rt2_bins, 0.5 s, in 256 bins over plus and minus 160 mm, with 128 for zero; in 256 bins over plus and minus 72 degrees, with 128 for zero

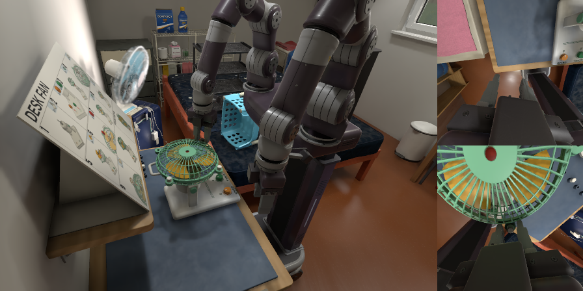R 348 -69 232, -1 0 -100, 71 -70 0, 30. L 319 311 283, -1 0 -100, -31 -95 1, 45. Base. Camera 605 650 754, -34 -74 -58, -93 37 6

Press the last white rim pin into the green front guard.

0 128 127 128 128 128 128 175 128 128 128 128 128 128 134 128 128 128
